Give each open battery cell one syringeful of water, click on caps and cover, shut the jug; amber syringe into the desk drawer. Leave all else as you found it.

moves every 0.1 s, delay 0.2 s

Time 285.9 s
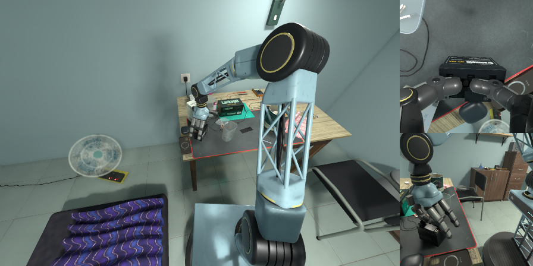C548 R504664412505600496454498411013t500480658i530615665m500516661r470616665e554528335 E502548

Ri500505495
Ri500503497r500503497
hold
Rr500501499
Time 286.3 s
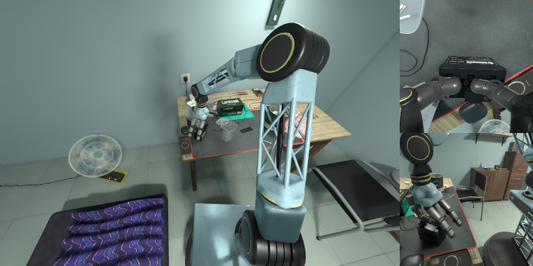C548 R504664412505600496454498411013t500480658i530623658m500516660r470623658e554528335 E502548

hold
R500499499500500501500
R498497497499500503500
R497494494497500505500t500501500
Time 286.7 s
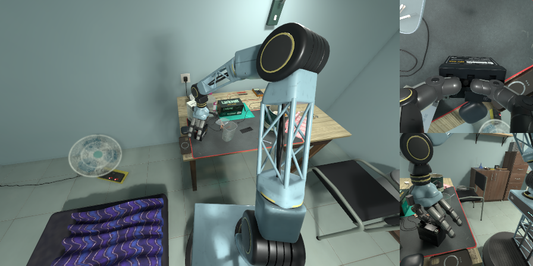C548 R504664411504600496454498411013t500480658i530624657m500516660r470624657e554528335 E502548

R496494492495500507500
R495495491495500507500
R497499494497500505500
R498502497
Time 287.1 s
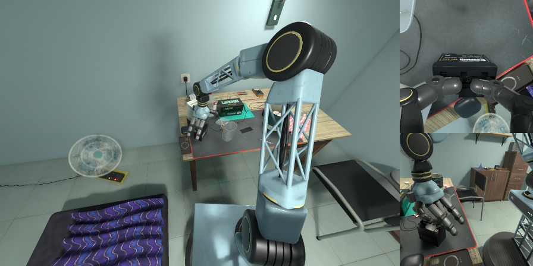C548 R502662408496599491455490412012t500481658i530624657m500516660r470624657e559528335 E502548

R500504499499500501500
R500505500
R501505500
R500507500
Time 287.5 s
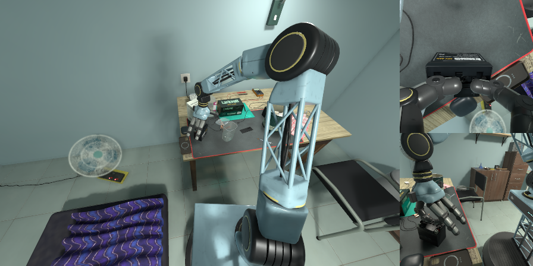C548 R502663408494599489455488412012t500481658i530624657m500516660r470624657e560529336 E502548

R500508500
R500509499
hold
Rt500498503
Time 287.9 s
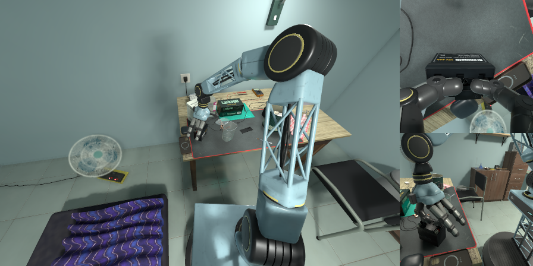C548 R502664408494599490455488412010t500483655i530624657m500516660r470624657e560530337 E502548

R500506498t500497504
Rt500497505
Rt500496505
Rt500496506
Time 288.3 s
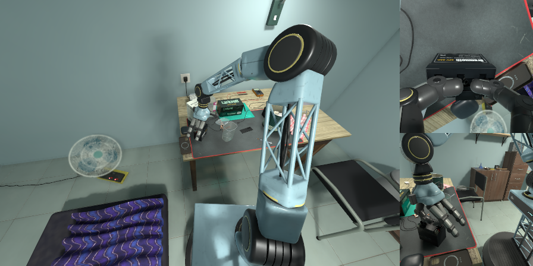C548 R502664408494599490455489411010t500483655i530624657m500516660r470624657e560529336 E502548

Rt500495506
Rt500495506
hold
Rt500494506
